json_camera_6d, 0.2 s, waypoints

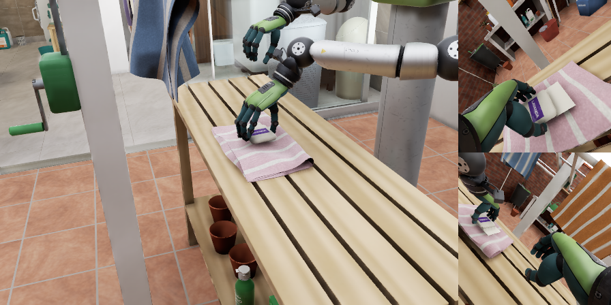R 93 -286 1284, -24 94 23, -77 -4 -63, 32, tips 15 23 124, 21 70 125, 4 70 125, -12 70 121, -27 72 109. L 76 -56 1095, 3 89 45, 95 -16 26, 69, tips 15 -8 125, 21 -95 127, 4 -89 125, -13 -90 122, -28 -91 109. Camera 1217, -5 -89 -45
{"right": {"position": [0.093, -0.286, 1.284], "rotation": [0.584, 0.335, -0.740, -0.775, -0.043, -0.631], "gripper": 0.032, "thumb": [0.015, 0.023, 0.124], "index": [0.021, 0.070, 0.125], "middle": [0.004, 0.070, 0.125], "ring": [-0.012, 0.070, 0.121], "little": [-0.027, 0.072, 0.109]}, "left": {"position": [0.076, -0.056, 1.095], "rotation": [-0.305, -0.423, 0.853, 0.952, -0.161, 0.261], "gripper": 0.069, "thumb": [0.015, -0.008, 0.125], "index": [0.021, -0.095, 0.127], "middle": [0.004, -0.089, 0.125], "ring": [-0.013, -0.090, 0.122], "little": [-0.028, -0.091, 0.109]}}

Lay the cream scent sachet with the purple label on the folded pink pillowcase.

{"right": {"position": [0.093, -0.286, 1.284], "rotation": [0.584, 0.334, -0.740, -0.775, -0.043, -0.631], "gripper": 0.032, "thumb": [0.015, 0.023, 0.124], "index": [0.021, 0.070, 0.126], "middle": [0.004, 0.070, 0.125], "ring": [-0.012, 0.070, 0.121], "little": [-0.027, 0.072, 0.109]}, "left": {"position": [0.074, -0.041, 1.109], "rotation": [-0.306, -0.424, 0.852, 0.952, -0.160, 0.262], "gripper": 0.054, "thumb": [0.015, -0.014, 0.125], "index": [0.021, -0.095, 0.127], "middle": [0.004, -0.085, 0.125], "ring": [-0.013, -0.089, 0.122], "little": [-0.028, -0.091, 0.109]}}
